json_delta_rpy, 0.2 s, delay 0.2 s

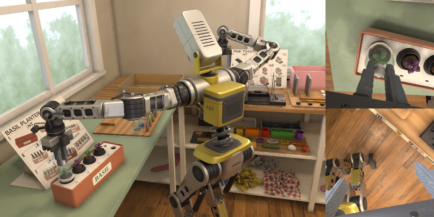R 281 -350 1116, 0 0 -100, 0 -100 0, 110. L 84 718 990, -1 0 -100, 49 -87 0, 17. Base. Camera -924 927 1583, 76 -52 -39, -58 -81 -6

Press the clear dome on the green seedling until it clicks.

{"left": {"grip": 0.29}}
